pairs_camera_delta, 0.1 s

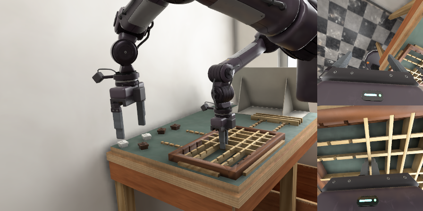R 256 157 1100, 8 97 22, 67 -21 71, 7. L -75 61 782, 8 97 22, 41 -23 88, 110. Base. Camera 462, -8 -97 -22

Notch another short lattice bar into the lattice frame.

R: position x=+0 y=+2 z=+0 rotation rx=+0.0 ry=+0.0 rz=-0.1 grip=+15 | L: position x=+0 y=+0 z=+0 | base forward=+0 left=+0 turn_left=+0.0
